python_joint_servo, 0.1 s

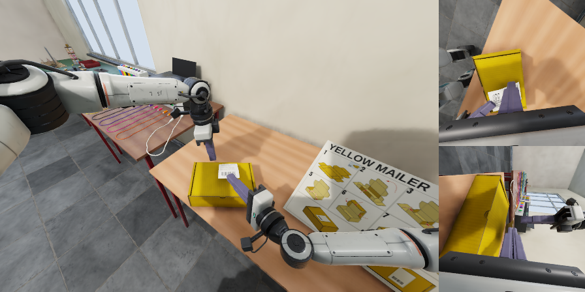R joints 52 45 -103 125 137 56 -167, 462 -27 139, 83 52 -19, 19 6 98, 0. L joints 102 15 -110 73 -68 71 -37, 541 44 164, 0 -14 -99, 100 2 0, 0. Torso joints 398. Base. Camera 153 3 574, 74 3 -67, 4 -100 0
right.servo_j([0.908, 0.790, -1.802, 2.186, 2.398, 0.980, -2.919])
right.gripper.move(0.000)
left.servo_j([1.781, 0.268, -1.928, 1.266, -1.193, 1.238, -0.646])
left.gripper.move(0.000)
torso.move(0.398)
base.move(0.000, 0.000, 0.000)

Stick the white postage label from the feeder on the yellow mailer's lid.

right.servo_j([0.895, 0.783, -1.804, 2.168, 2.377, 0.976, -2.907])
left.servo_j([1.781, 0.268, -1.929, 1.268, -1.194, 1.235, -0.645])
